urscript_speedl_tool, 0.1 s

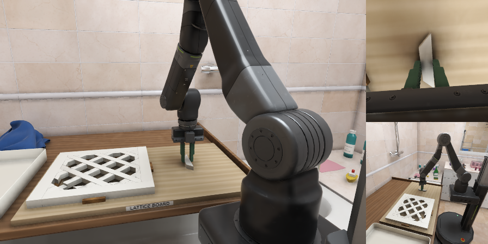R 18 358 814, 0 100 0, 98 0 21, 21. Base. Camera 1201, 0 26 97, 100 -1 0

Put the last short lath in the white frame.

speedl(in_tool([-0.007, -0.024, -0.126, 0.00, 0.00, 0.00]), a=5)
rq_move(255)
set_base([0.000, 0.000, 0.00])
